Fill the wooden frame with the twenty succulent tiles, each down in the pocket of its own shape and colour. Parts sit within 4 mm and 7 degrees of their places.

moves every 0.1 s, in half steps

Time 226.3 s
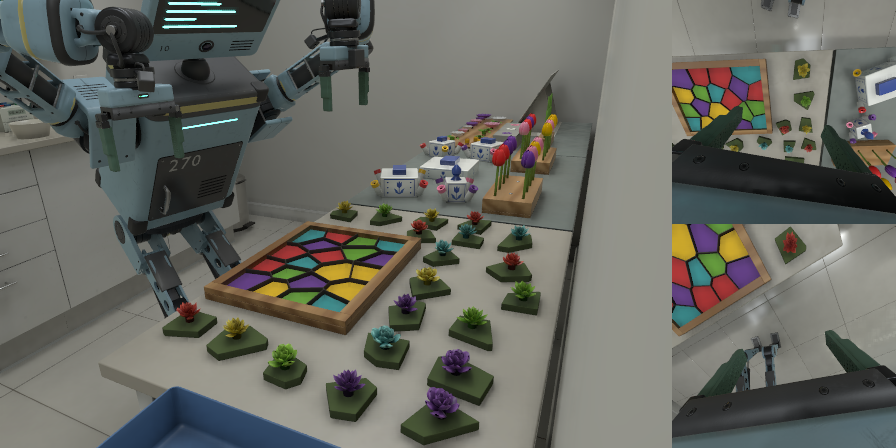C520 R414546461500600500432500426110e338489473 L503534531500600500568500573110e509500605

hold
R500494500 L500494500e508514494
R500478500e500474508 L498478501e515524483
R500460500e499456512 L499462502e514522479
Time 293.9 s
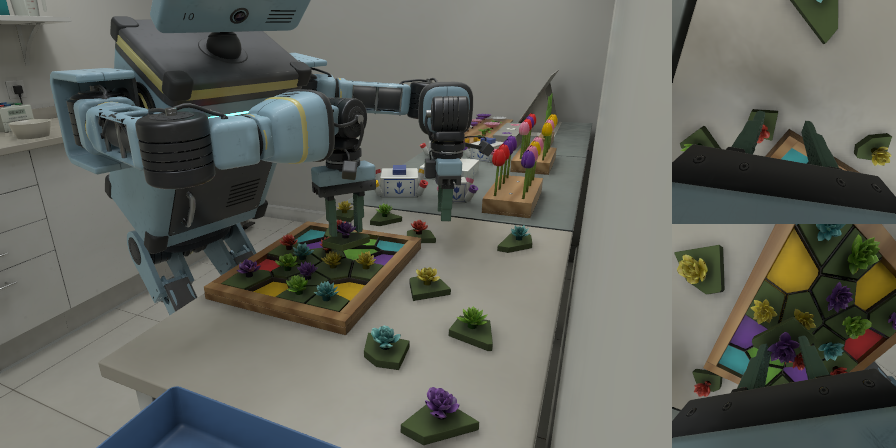C520 R499585471501600500405501468041e443532417 L558589499499600500490500401053e557537576

R451500592501540502500 L625500485501520498500
R453500585499536502500e529498529 L620502486501520498500
R461498572500530500500e526494526 L612502486499518498500
R470498556502524501500 L593506489499514498500
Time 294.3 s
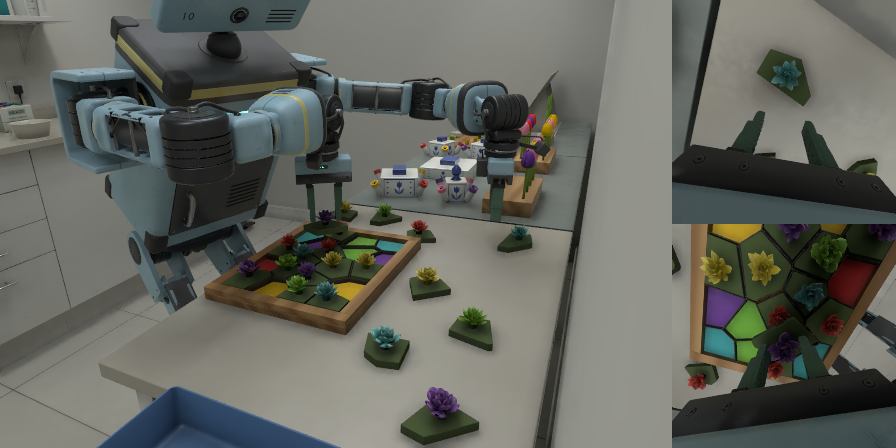C520 R490585487500600499400500491041e449532423 L581590496499600500477500403053e557537569

R481498536502516501500 L565510491501510498500
R490496520500510500500 L540510492501508498500
R495498509500504500500 L516510494
L503508497
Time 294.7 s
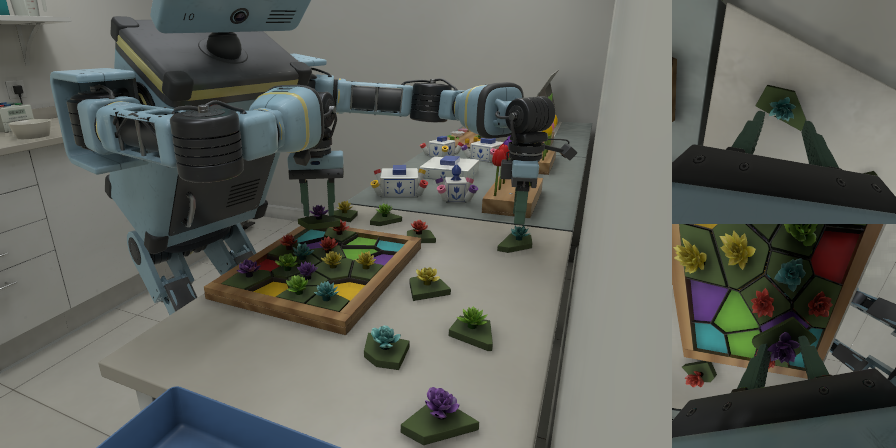C520 R486584494500600499400500502041e451532425 L594592495499600500470500405053e557537563

L500504500
hold
hold
R500516500 L504502499
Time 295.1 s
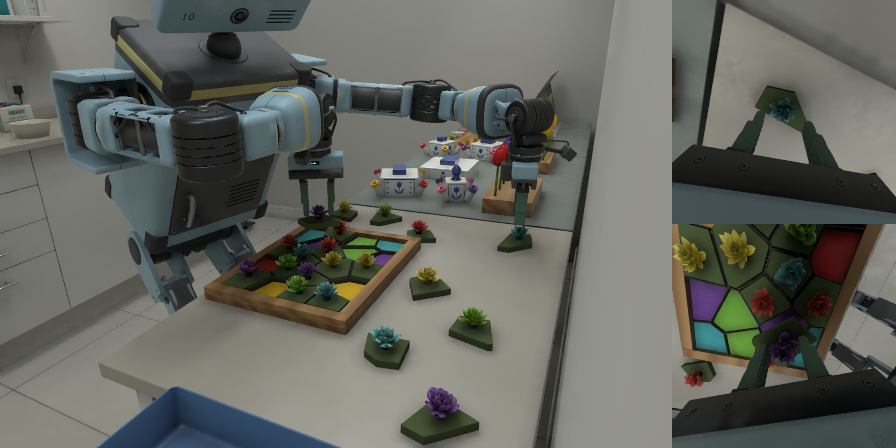C520 R486585494500600500400500502041e451532425 L594592495500600500470500405053e557537563

R499532502 L508506500
R499542502 L508518502
R500546500 L508528502
R500540500 L504534501
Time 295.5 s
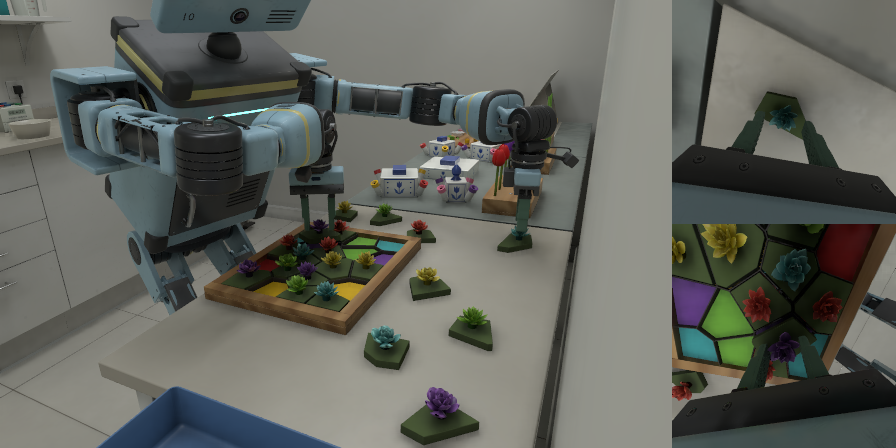C520 R486593494500600500400500502041e451537426 L595596495500600500470500405053e557539562

R500532500 L502534499500500500497
R500520500 L500528500
R500514500 L500518500501500498497
hold
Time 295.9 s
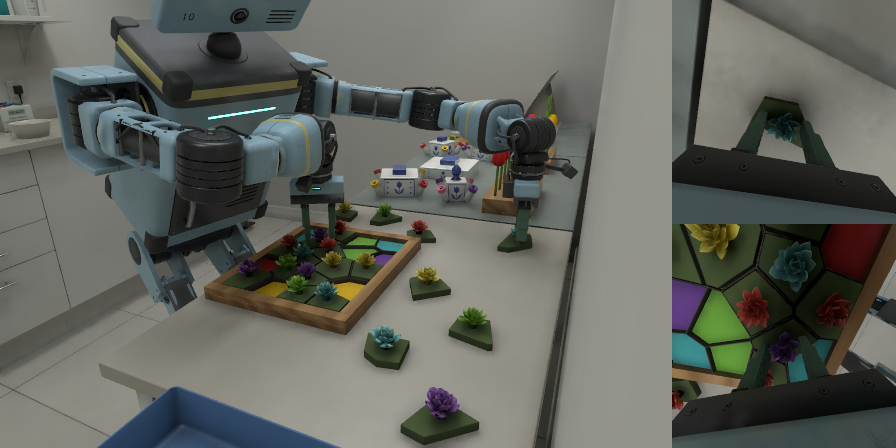C520 R486598494500600500400500502041e451540426 L596602495500600500470500404047e556541561

L500502500500500500497
hold
L500500500500500500497
hold
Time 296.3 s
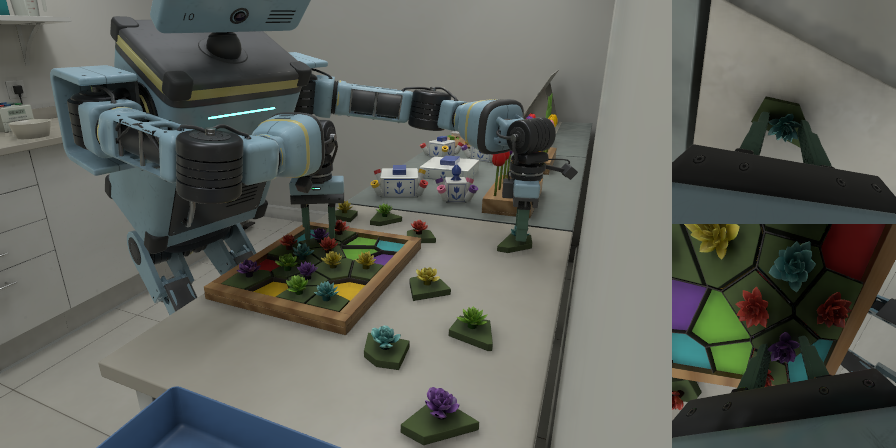C520 R486598494500600500400500502041e451540426 L595602495500600500470500404041e556541561

L500500500500500500497
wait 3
R500502500500500500507
hold
hold
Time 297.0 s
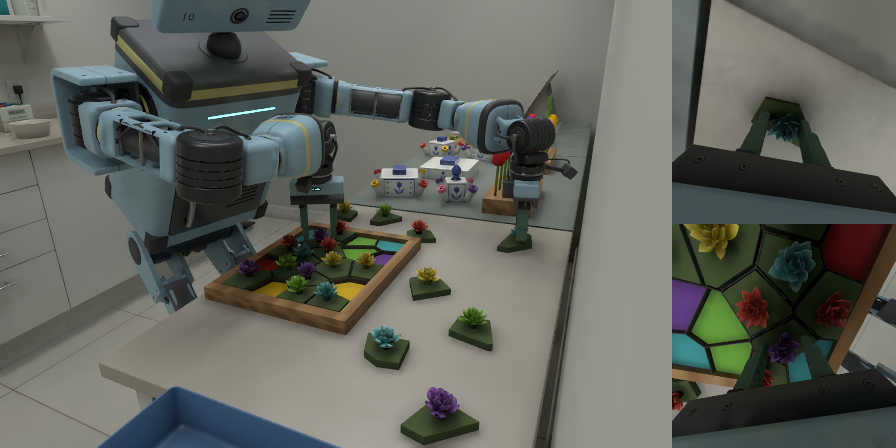C520 R486598494500600500400500502048e451540426 L595602495500600500470500404040e556541561

hold
R500490500 L500488500
R500474500 L500468500e503476503
R501462496 L487444501498502499500e506468516
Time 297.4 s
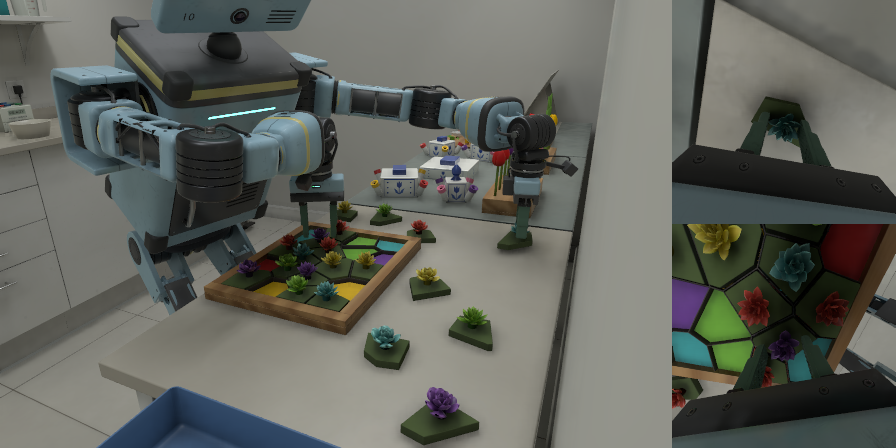C520 R486596494500600500400500502048e451539426 L596599495500600500470500405040e556539562

R502460492500498500500 L463426504500504500500
R510470478500496500505 L433432508500508500500
R520486452500492500500e481484478 L402456510499512502500
R532498424500488500500e468488466 L380480514501514502500
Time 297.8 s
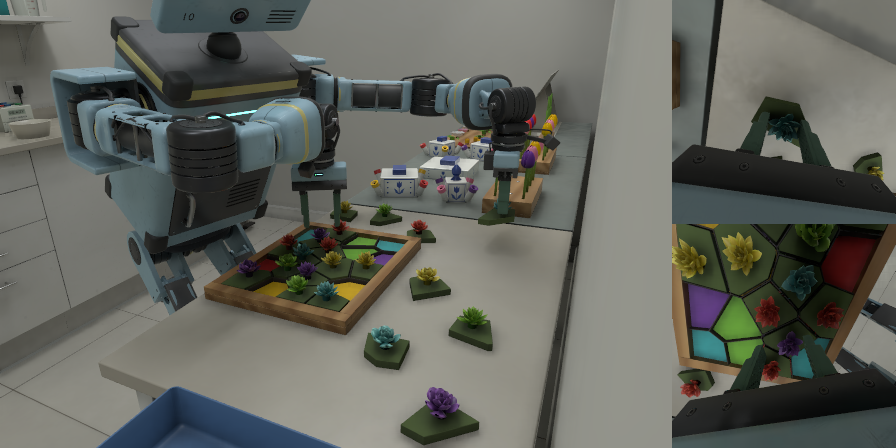C520 R488589489500600500400500499053e449535423 L582586496501600499465500406040e557534570

R542502404500486500500e463492463 L370492513501516502500
R547502393500484500500e462494464 L368500513499516502500
R545500390500482500500 L367504515499516502500
R545498390500482500500 L369500515501516502500
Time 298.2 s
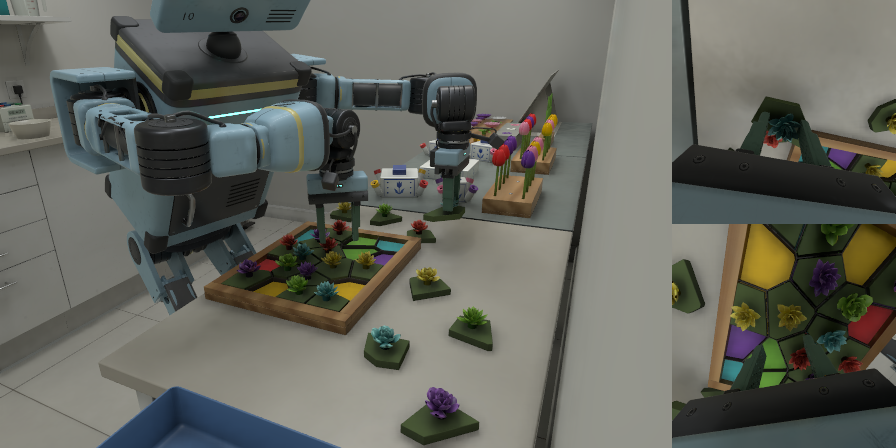C520 R498590467500600500401500487053e441534415 L554585499501600499454500411040e557535577

R545500390500482500500 L367500515501516502500
R548502389498482499500 L365500514501516502500
R548502389498482499500e493492494 L365502514501516502500
R544500396498484499500e502490501 L371502514499516502500e500504454
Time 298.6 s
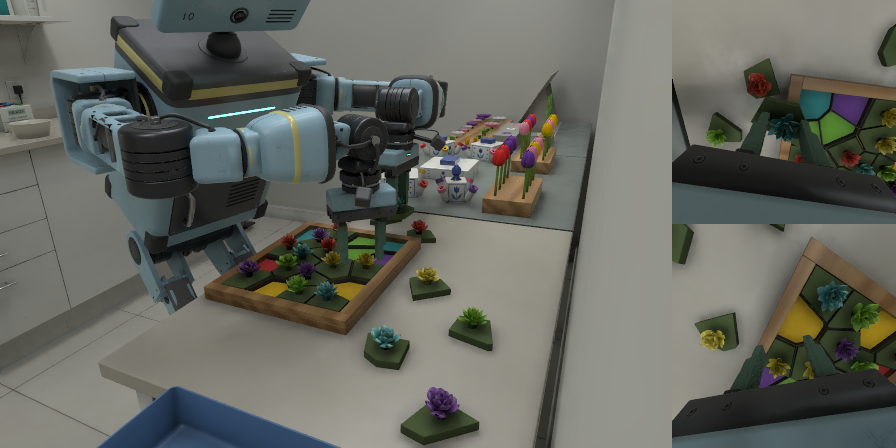C520 R507590446500600500403500476053e438533413 L530585502501600500445500416040e557536573

R539498405498484499500e509494507 L380500514499514502500
R534498424500486500500e510498509 L397498511500512500500
R523500448500490500500 L426500506502510501500
R514500471 L455500504501506502500
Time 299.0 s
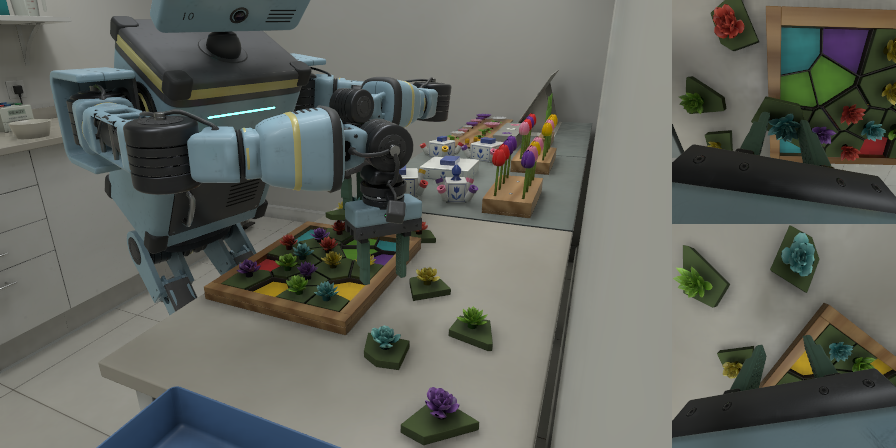C520 R515590427499600501406499465053e439533414 L505585505501600500436500423040e557537562

R508496488 L479496502
hold
L498500499
R500500500
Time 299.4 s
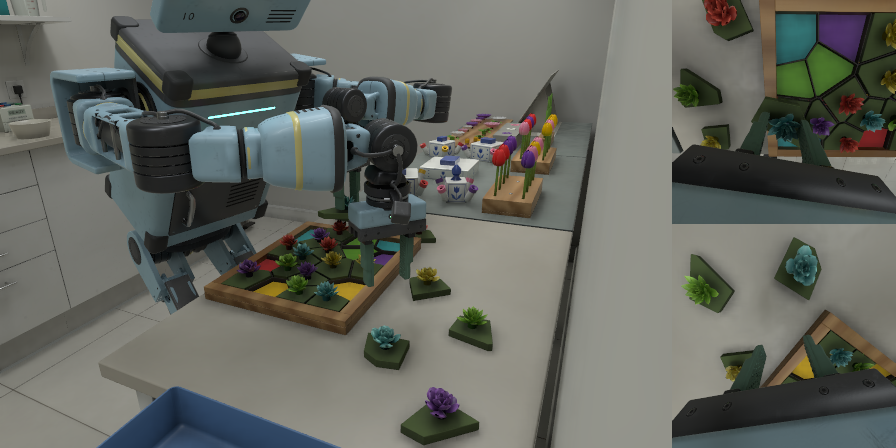C520 R516589425500600500407500464053e440533414 L502584505500600500436500423040e556537560

hold
hold
B500499502
B500495507
B500490514
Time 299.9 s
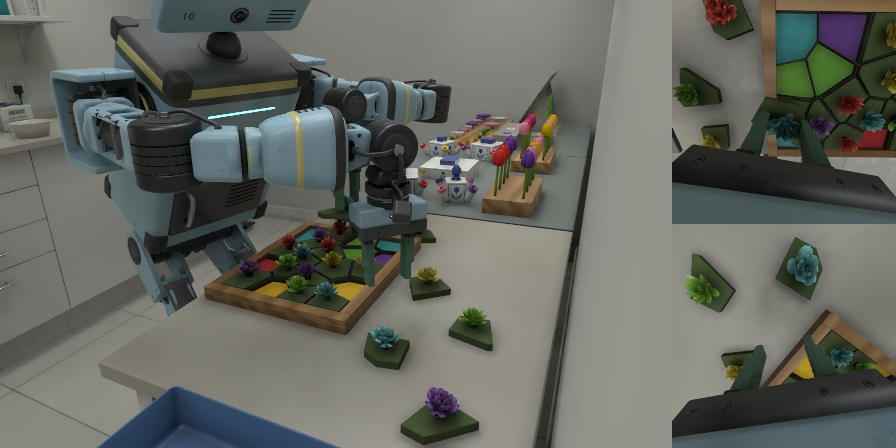C520 R517589426500600500407500464053e440533414 L502584505500600500436500423040e556537560

B500485522
B500480530
B501475536
B501472542
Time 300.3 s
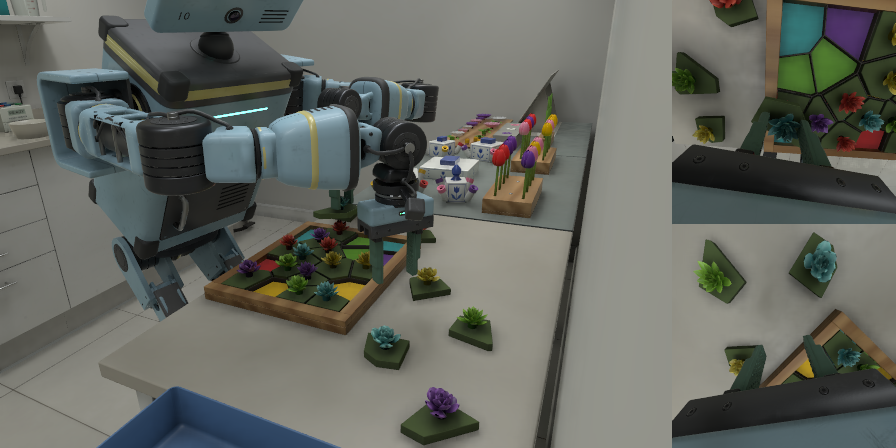C520 R520589428500600500410500456053e445533410 L499584507500600500443500418040e548537566

B501469546
B501466550
B502464553
B502463554
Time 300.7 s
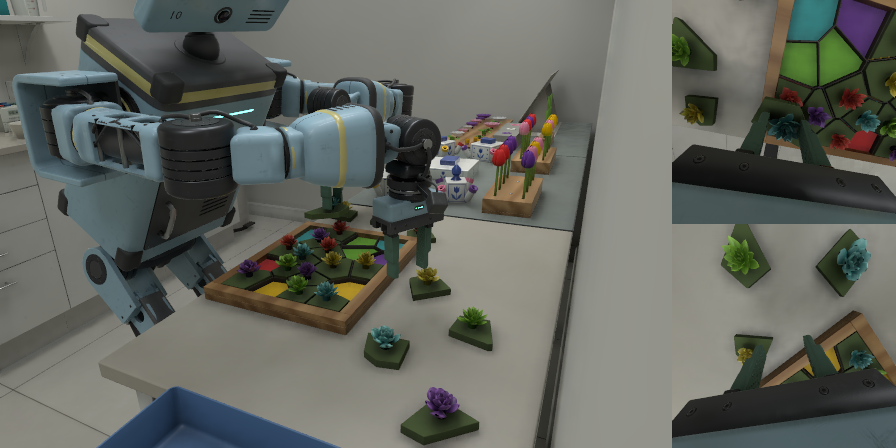C520 R526589433500600500418500443053e455533405 L493584508500600500456500410040e533537574

B502463554
B502464554
B501466551
B501467549
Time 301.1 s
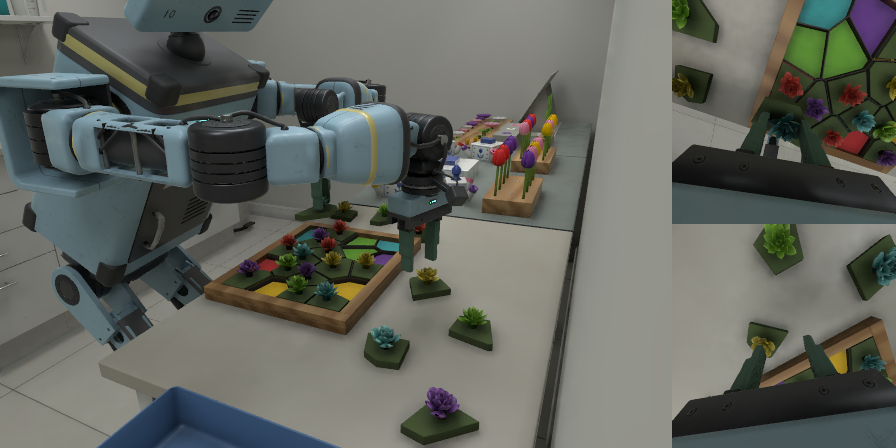C520 R532589440500600500428500431053e466533400 L487584508500600500471500404040e516537579

B501470545
B501473539
B501477533
B501482527
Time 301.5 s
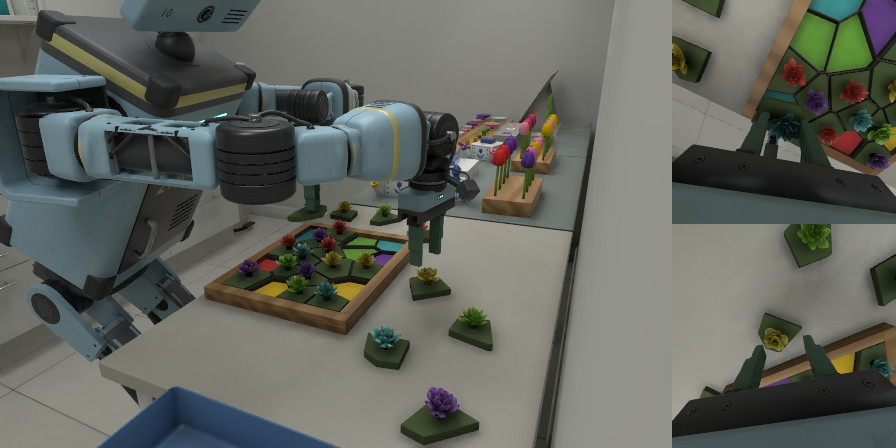C520 R535589445500600500437500423053e474533398 L483584507500600500483500402040e503537582

B500487520
B500492512
hold
hold
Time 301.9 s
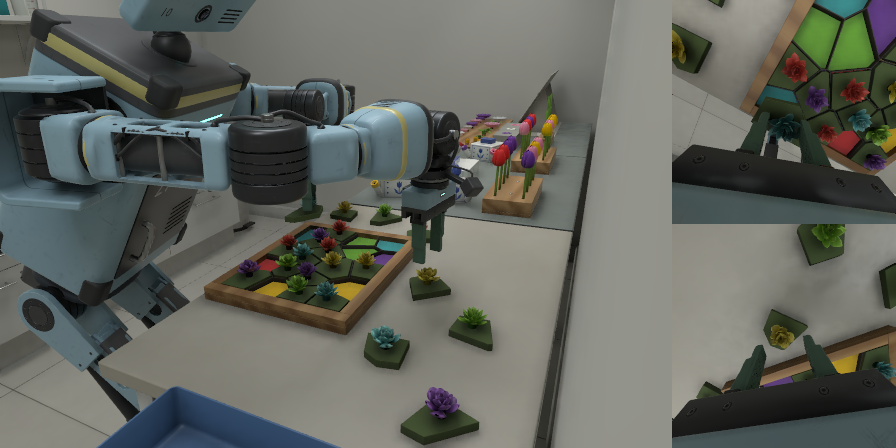C520 R536589447500600500440500420053e477533397 L481584507500600500487500401040e498537582

hold
L501502502
L503506505
L505518505
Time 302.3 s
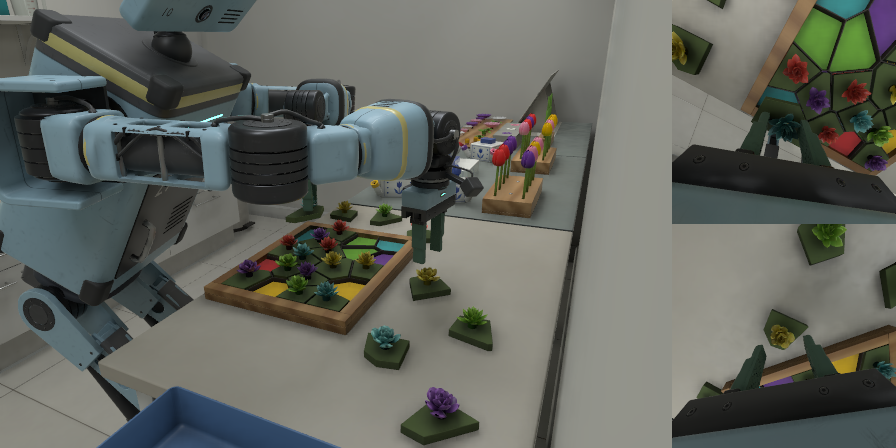C520 R536589447500600500440500420053e477533397 L482585508500600500487500401040e498537583

L503530505
L499542502
L500544500
L500528500
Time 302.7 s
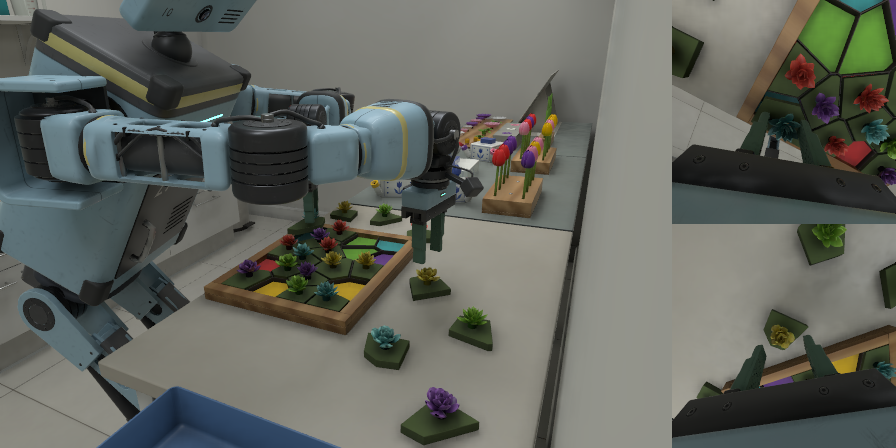C520 R536589447500600500440500420053e477533397 L482593508500600500487500401040e497542584

hold
hold
hold
R501502504 L502500501
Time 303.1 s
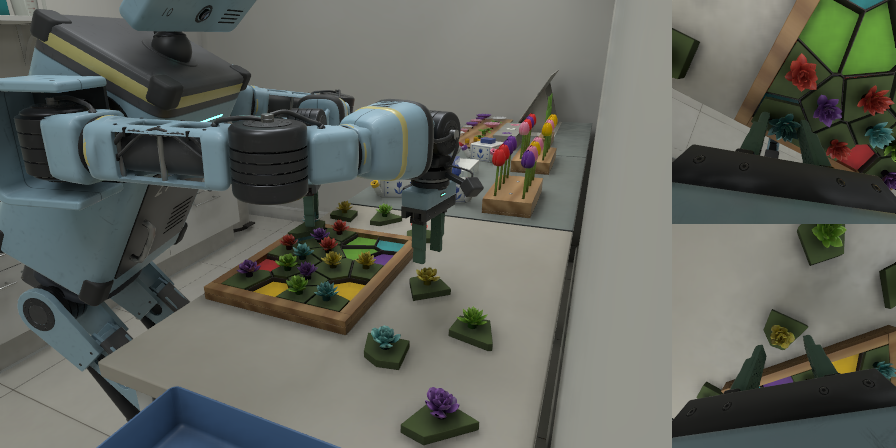C520 R536589447500600500440500420053e477533397 L482594508500600500487500401040e496543584

R500506506 L502502501
R500514508 L502512501
R500522506 L499522502
R499532504 L499520502
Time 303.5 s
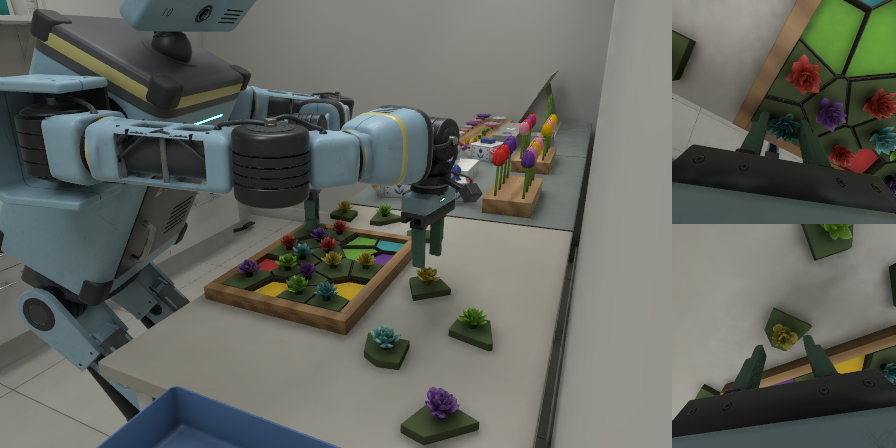C520 R536593449500600500440500420053e478534399 L482597509500600500487500401040e496544585

R500538500 L499514502
R500536500
R500530500500500500497
R500520500
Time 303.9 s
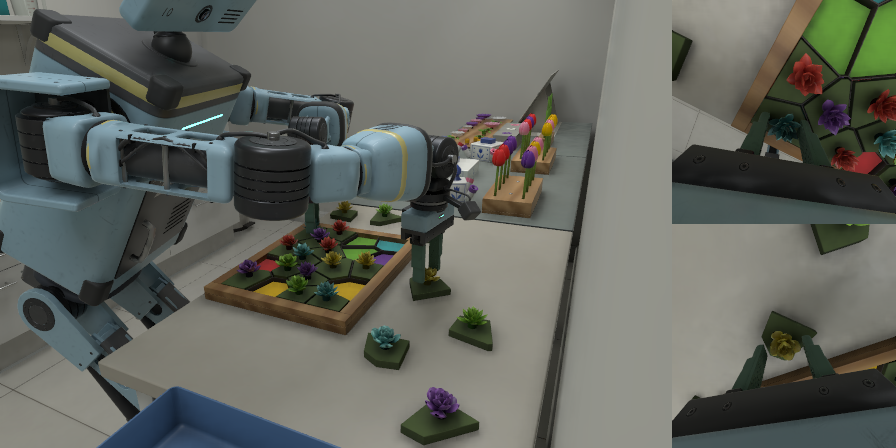C520 R536600449500600500440500420050e477538399 L482598509500600500487500401040e496545585

R500514500500500500497
hold
R500502500500500500497
hold
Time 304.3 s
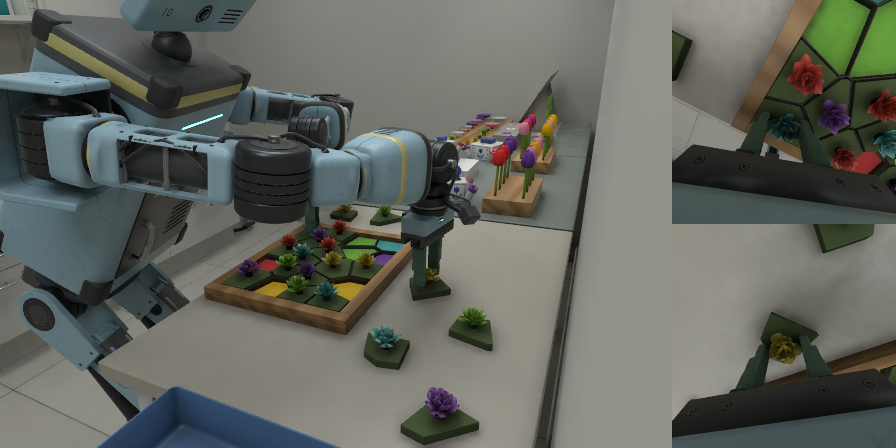C520 R536601449500600500440500420044e477539400 L482598509500600500487500401040e496545585

R500500500501500498497
hold
R500500500500500500497
hold
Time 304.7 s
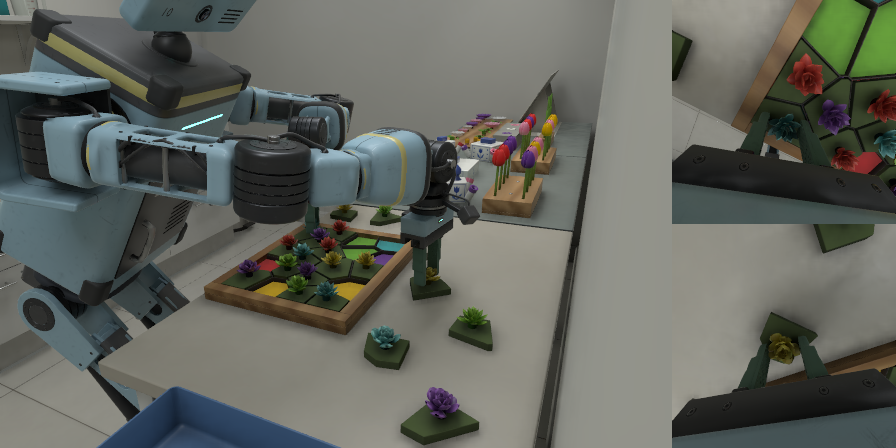C520 R536601449500600500440500420040e477539399 L482598509500600500487500401040e496545585

hold
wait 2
L500500500500500500507
hold
hold
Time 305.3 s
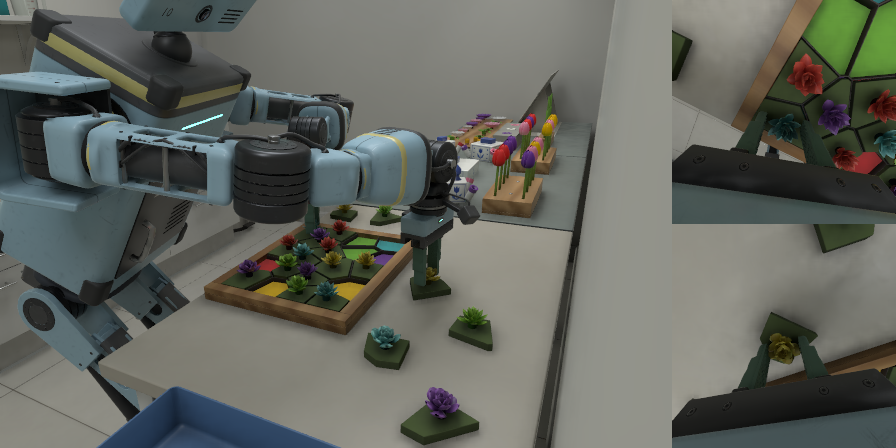C520 R536601449500600500440500420040e477539399 L482598509500600500487500401047e496545585

hold
R500492500 L500490500
R500480500 L500470500
R494464498500496500500 L504458499
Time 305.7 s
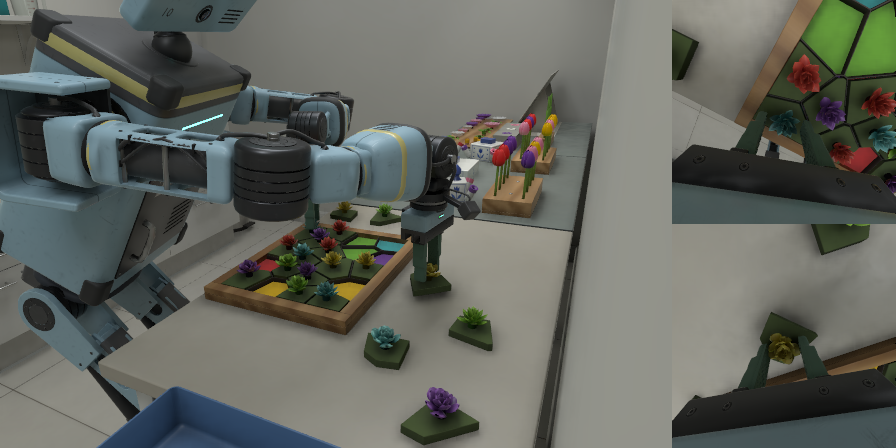C520 R536598449500600500440500420040e477538399 L482594509500600500487500401047e496544585

R484448498500490500500e495470480 L513460499500496500500
R468442495500480500500e492464469 L540474499502488501505
R448444492499466502500e484468454 L575490498500480500500e499482504
R429460488499452502500e476480444 L604498498500472500500
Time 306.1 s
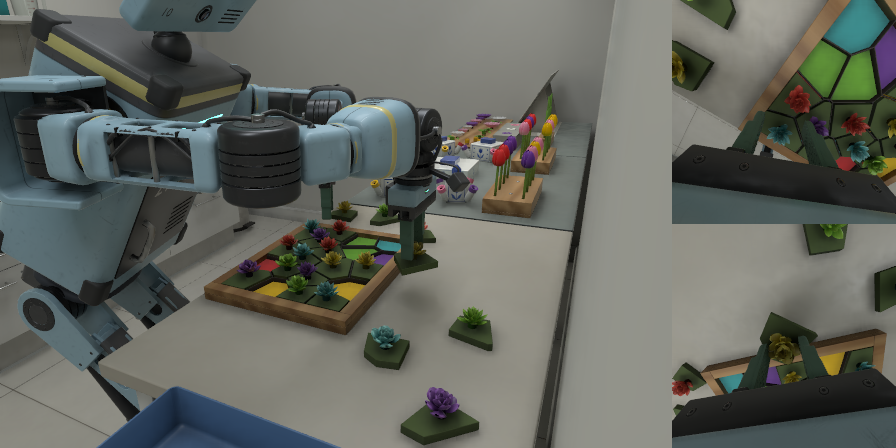C520 R527587447500600500457500410040e475532392 L494590509500600500498500400052e496540586

R416478489502444501500e470490438 L622500501500468500500
R408490489502442501500e467496439 L631502499500466500500
R410498487499442502500e468500445 L634502498501464498500
R420500490499446502500e473500457 L631502499501464498500
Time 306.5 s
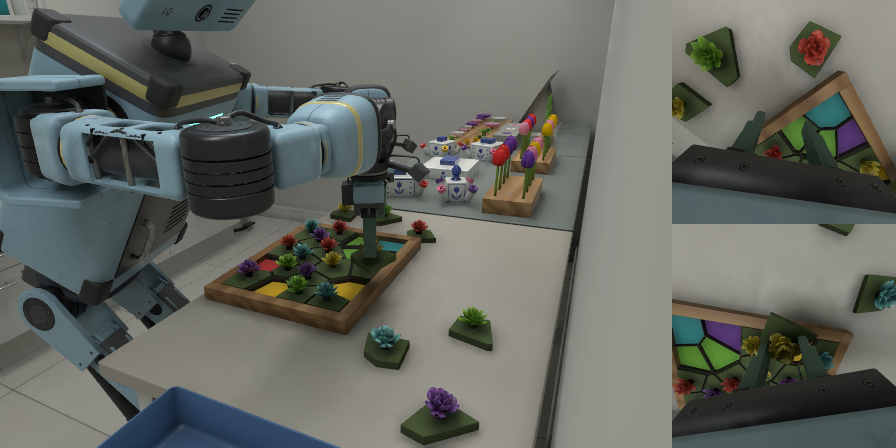C520 R508585444501600500498500400040e469530380 L522590509499600500523500403052e498538583

R434500492499456502500 L623500499501466498500
R450498494499468502500 L606504499501472498500
R468498495501480502500 L578508497501480498500
R484496498501490502500 L548512499501488498500
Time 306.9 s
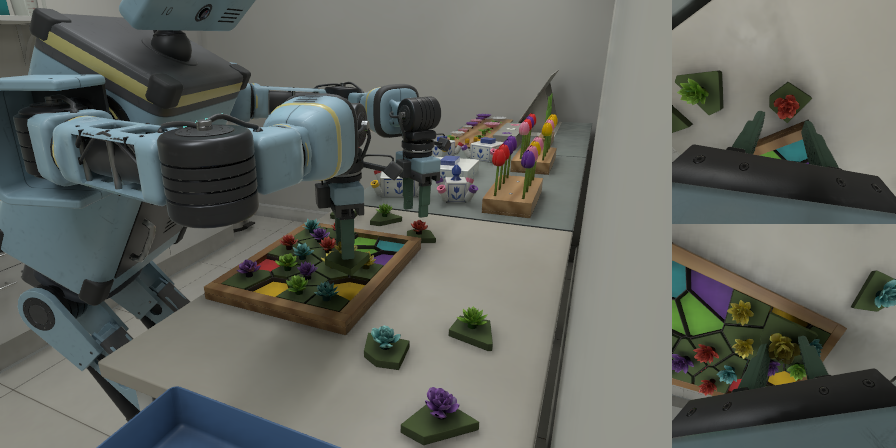C520 R499584443500600500519500402040e465530374 L542591508499600500541501409052e501538575

R494498500500496500500 L521510500501494498500
L506508500
hold
hold
hold
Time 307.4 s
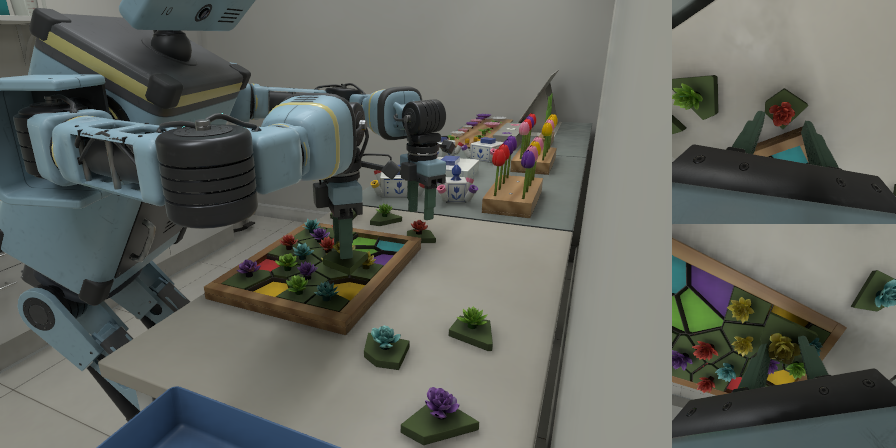C520 R499584443500600500520500402040e465530374 L543592508500600500542501409052e501538573

R500516500 L498514501
R500532500 L497530503498500499497
R500544500 L497540503
R500546500 L499536502
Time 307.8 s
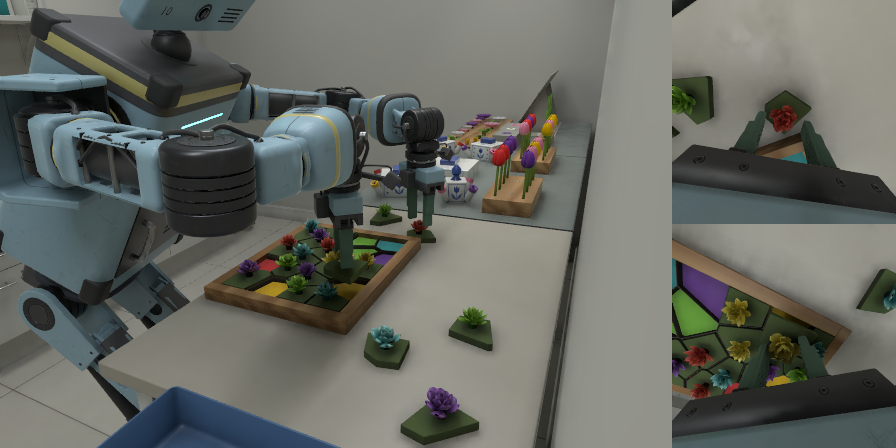C520 R499590443500600500520500402040e465534374 L543597509500600500542500409049e501541574

R501540498 L500528500501500498497
R502530499 L500518500
R502520499 L498508499500500500497
R500514500
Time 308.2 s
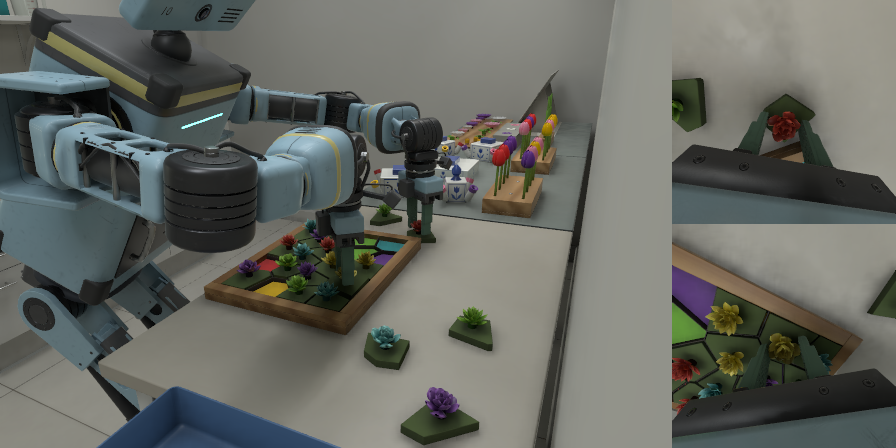C520 R499596443500600500520500402040e464537374 L543602509500600500542500409043e500543574

R500508500 L500500500500500500497
hold
R500500500 L500500500500500500497
hold
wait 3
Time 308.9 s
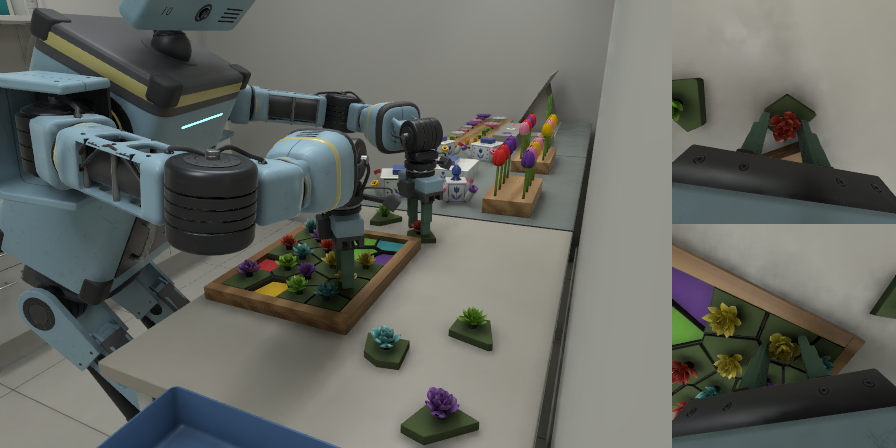C520 R499598443500600500520500402040e464538374 L543602509500600500542500409039e500543574

R500500500500500500507
hold
hold
hold
R500494500 L500488500
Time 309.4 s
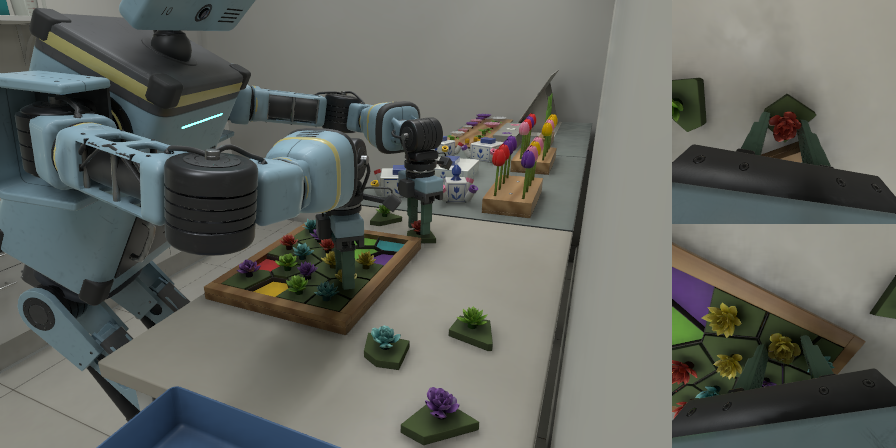C520 R499598443500600500520500402047e464538374 L543602509500600500542500409039e500543574

R500482500e502484499 L500468500
R500468500 L495446496500504500500
R501462498 L482428491500512500500
R503466488500500500506 L458430480500528500500
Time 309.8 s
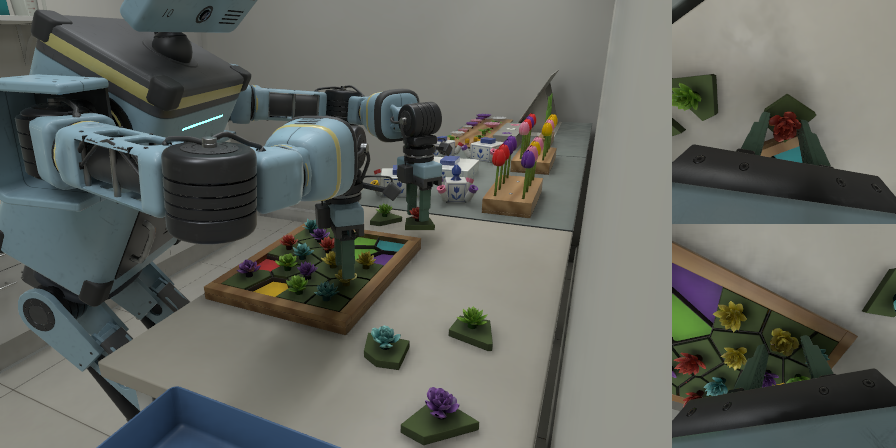C520 R499592443500600500520500402047e465534374 L541591508501600500539499408039e501539575

R508482473 L427456465501550502500
R515494454 L403480452501568502500e505484491
R523500434 L391492444500578500500e506490487
R528500416 L385498445500582500500
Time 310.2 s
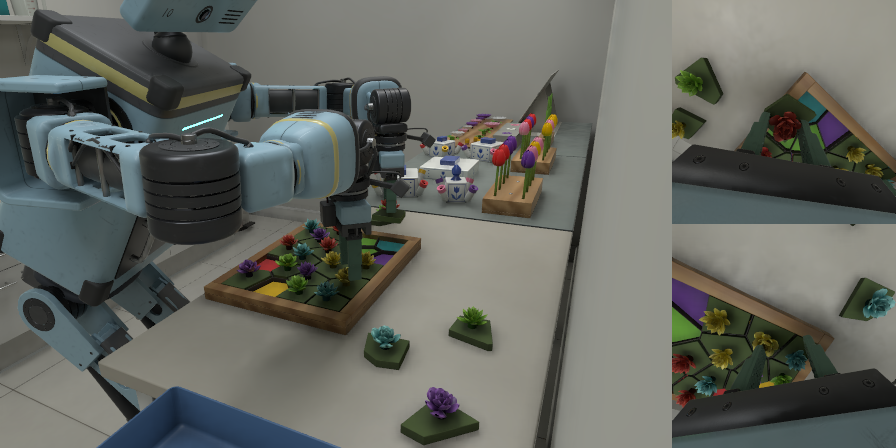C520 R502589433500600500520500402053e460533368 L522585499501600500493500400039e502535573

R528500408 L381500444499582502500
R528500406e462492464 L383500442499582502500
R530502407 L383502442499584502500
R528502414 L381500442499584502500
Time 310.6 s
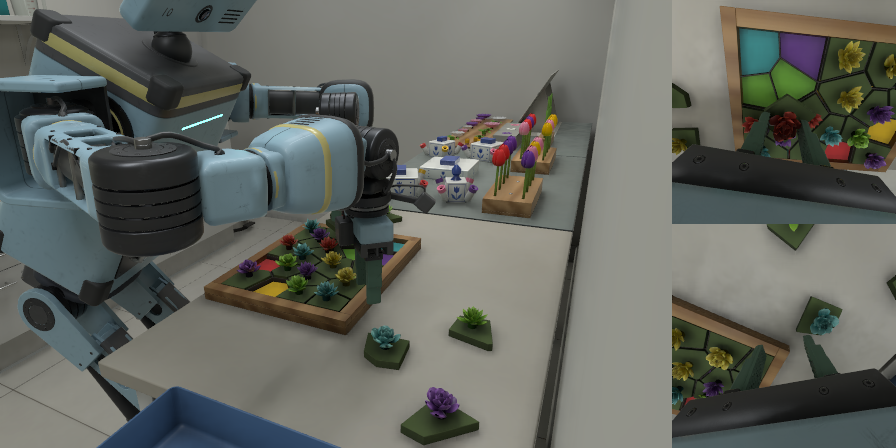C520 R509589414500600500520500402053e452532361 L497585486501600500436501423039e504536563

R522506429 L383502444499582502500
R517506447 L387500445499578502500
R512508466 L394500449499574502500
R505506483 L410498458499564502500
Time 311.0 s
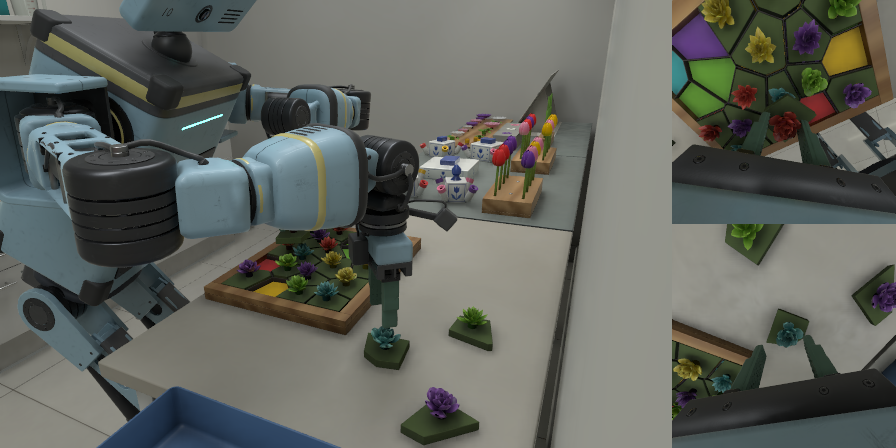C520 R513591402500600500520500402053e449533358 L472585475500600500404500473039e506537544

R502504494 L436498470500546500500
L462498481500528500500
R500502500 L484498491
L495498496499502502500
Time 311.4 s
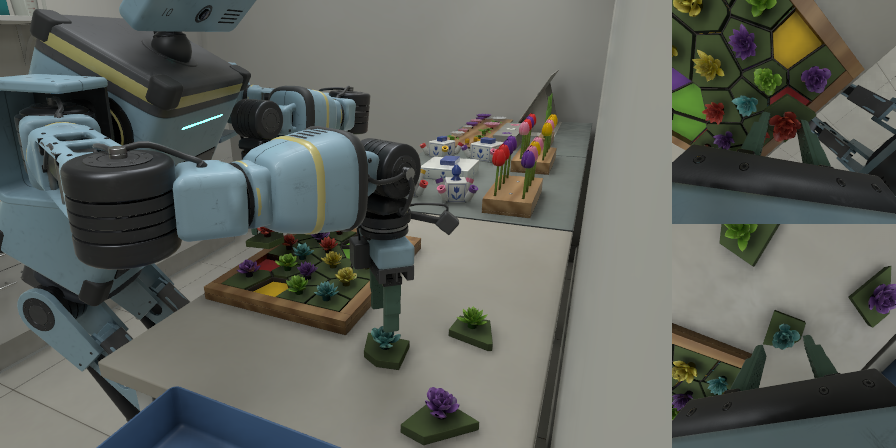C520 R513591401500600500520500402053e449533358 L462585470500600500400500496039e505537534

hold
hold
hold
R502516501 L502518501
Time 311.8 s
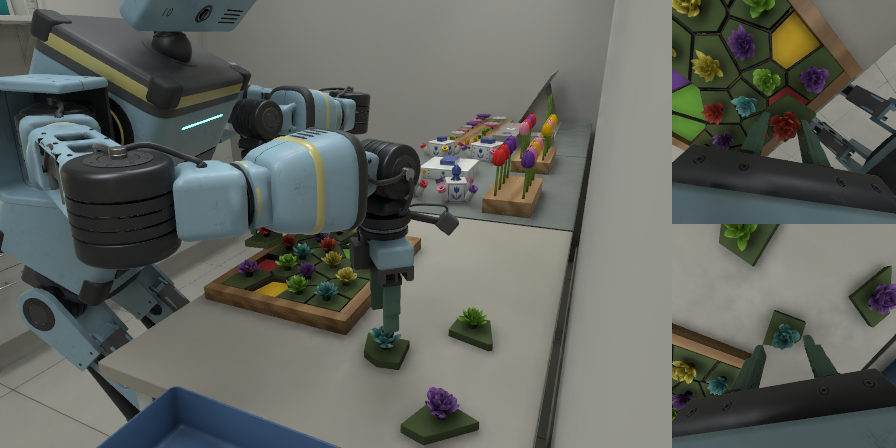C520 R513592401500600500520500402053e448533358 L462585470500600500400500496039e505537534

R502532499 L499534502
R502540499499500502500 L499544502
R501536498500500500497 L500546500
R501528498500500500496e501504502 L500540500e499516504
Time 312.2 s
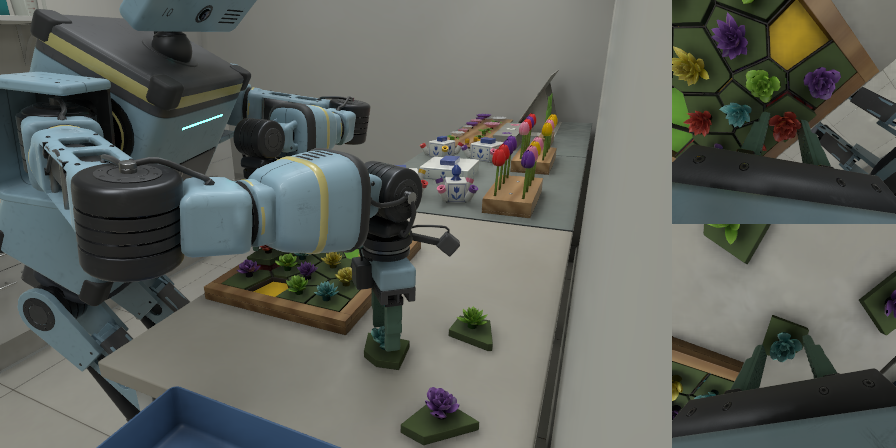C520 R513600400500600500520500402049e449537358 L462594470500600500400500496039e504542535

R501518498 L498530501
R500506500500500500497 L498520501
L500514500498500499500
R500500500500500500497 L500506500
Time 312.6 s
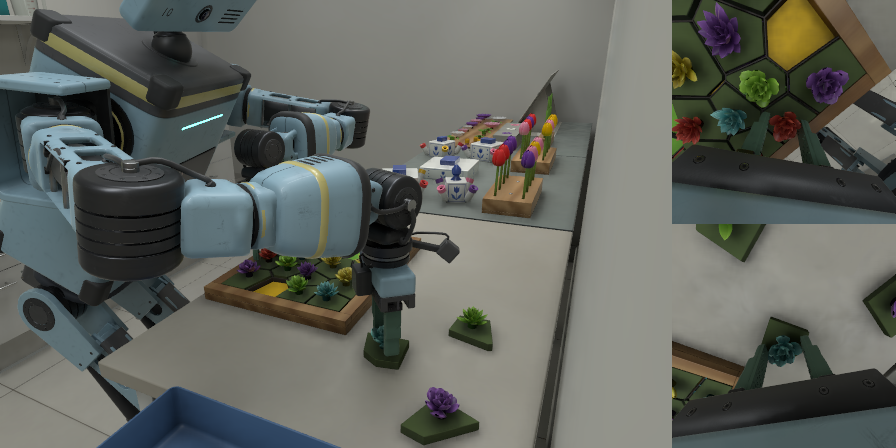C520 R513601400500600500520500402045e449537358 L462598470500600500400500496039e504544535

hold
hold
L500500500
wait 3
L500500500500500500507
hold
